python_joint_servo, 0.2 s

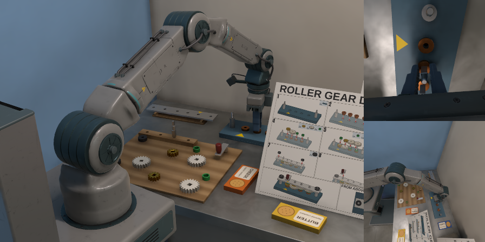R joints -1 63 -8 61 8 57 66, 725 -38 42, 0 0 -100, 96 27 0, 18. Torso joints 596. Base. Camera -538 -693 765, 72 54 -44, 58 -81 -5
arm.servo_j([-0.011, 1.096, -0.139, 1.067, 0.148, 0.991, 1.158])
arm.gripper.move(0.018)
torso.move(0.596)
base.move(0.000, 0.000, 0.000)

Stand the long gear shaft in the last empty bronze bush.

arm.servo_j([-0.013, 1.066, -0.142, 1.072, 0.147, 1.014, 1.159])
